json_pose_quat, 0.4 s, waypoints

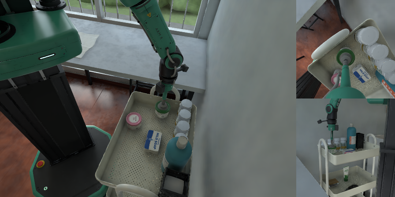R 230 464 778, 0 1 -100, 98 19 0, 0. Camera 596 127 1388, -54 38 -75, 52 85 5
{"arm": {"position": [0.230, 0.464, 0.778], "rotation": [0.002, -0.638, -0.770, -0.002], "gripper": 0.000}}

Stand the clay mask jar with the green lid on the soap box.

{"arm": {"position": [0.229, 0.464, 0.791], "rotation": [0.001, -0.638, -0.770, 0.000]}}
